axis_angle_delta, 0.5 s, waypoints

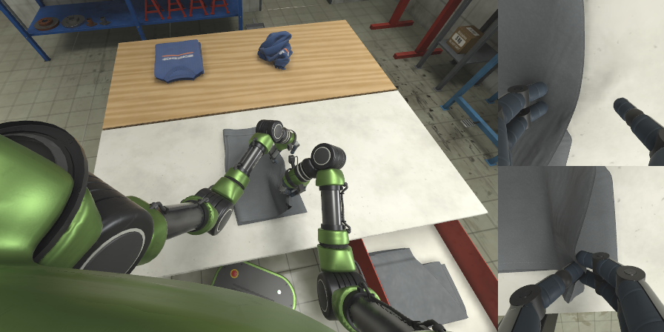R 447 -9 918, 3 2 -100, 54 -84 0, 0, tips 0 -5 146, 12 3 148, -12 4 147. L 639 60 844, 5 -6 -100, 70 -71 8, 72, tips 0 45 145, 12 -44 146, -12 -44 146. Base. Head 20 60. Camera 97 23 1664, 47 17 -87, 34 -94 0

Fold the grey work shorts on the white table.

right position: 0.0 0.0 0.0; thumb: 0.0 3.2 -2.2; index: 0.0 -2.8 -1.7; middle: 0.0 -2.5 -1.5
left position: 1.6 2.8 3.1; rotation: 0.28 0.23 0.93 2.0; gripper: 3.1; thumb: 0.0 -2.1 -0.1; index: 0.0 2.0 0.0; middle: 0.0 2.0 0.0
base: 0.0 0.0 0.0
